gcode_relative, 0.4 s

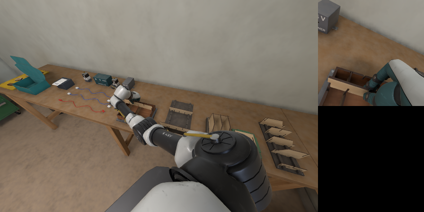R 650 -310 103, 14 5 -99, 29 -96 -1, 0, tips 15 39 125, 23 51 126, 6 55 125, -10 43 56, -22 42 51. Base. Head -42 46. Camera 53 -56 704, 52 -46 -73, -66 -75 0

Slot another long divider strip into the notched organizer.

G91 G1 X0.3 Y0.4 Z-12.9
